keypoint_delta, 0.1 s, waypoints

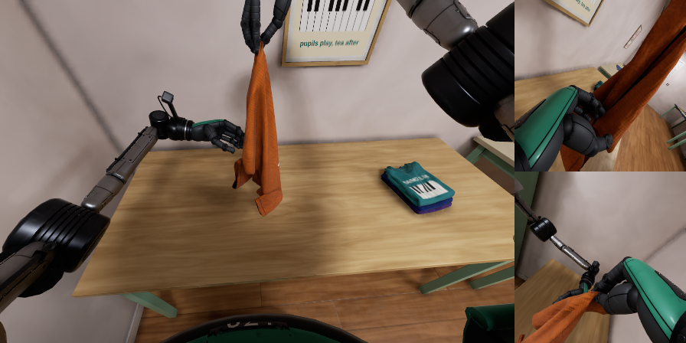R 3 99 464, -25 96 -10, -96 -26 -10, 0, tips 13 45 123, 22 50 126, 5 55 127, -12 47 122, -28 49 109. L -58 335 439, 76 30 -58, -61 1 -79, 35, tips 15 -22 124, 21 -72 125, 4 -72 125, -12 -73 122, -27 -75 109. Base. Camera 707, 0 71 70, 100 0 0

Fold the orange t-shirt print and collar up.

R501499500498500500498500501t509539474i495474486m500483491r500500500l500501500 L500499501496501496502501503t500501500i500500500m500500500r500499500l500500500 B500499500
